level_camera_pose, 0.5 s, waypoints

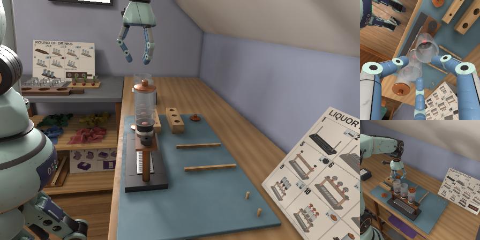R -114 105 677, 0 100 -1, 98 0 20, 46, tips 0 -31 147, 27 16 147, -27 15 147. Base. Camera 449, 3 41 91, 100 -7 0
R471526419500600499598500520046t500500500i500500500m500500500 B500500500

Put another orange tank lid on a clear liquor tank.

R464540450500600500598500520046t500501500m499500499
